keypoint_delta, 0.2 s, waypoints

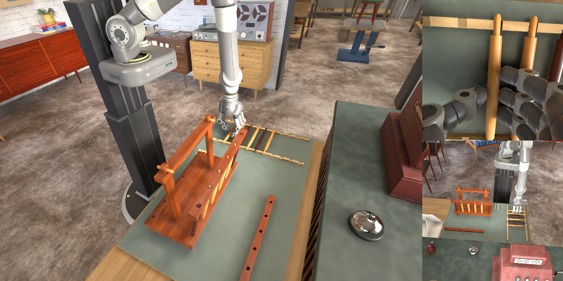R 70 662 887, 2 100 -1, 89 -2 -45, 13, tips 0 -20 176, 30 17 178, 0 17 178, -30 17 178. Base. Camera 1500, -3 64 77, 100 5 0

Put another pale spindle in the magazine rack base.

R501503500502500498494500502t500505500i500502500m500503500r500502500 B500500500
